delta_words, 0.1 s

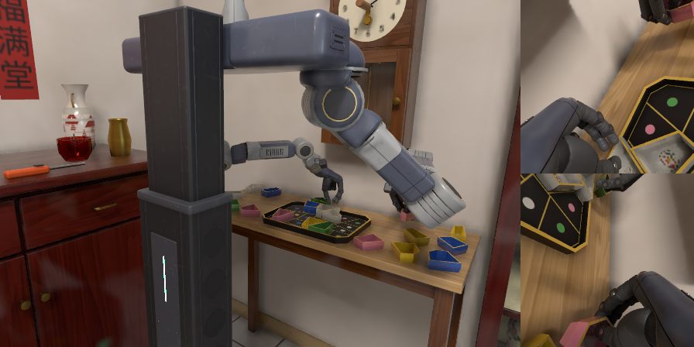R 496 378 1113, 44 89 13, -33 2 94, 0, tips 15 41 124, 24 55 125, 6 54 125, -10 42 57, -22 41 52. L 276 386 1257, 6 100 4, -94 7 -32, 12, tips 15 -34 124, 24 -61 126, 6 -61 125, -9 -40 66, -21 -40 59. Base. Camera 452, 0 22 97, 100 -1 0

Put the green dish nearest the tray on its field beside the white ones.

R left 41 up 1 near 11 cw 13t501514494i498493498m499493497r500502499l500500500 L left 10 away 40 tipaway 1 ccw 6 tipright 3 close 1t499500500i500500500m500500500r500500500l500500499 B500500500
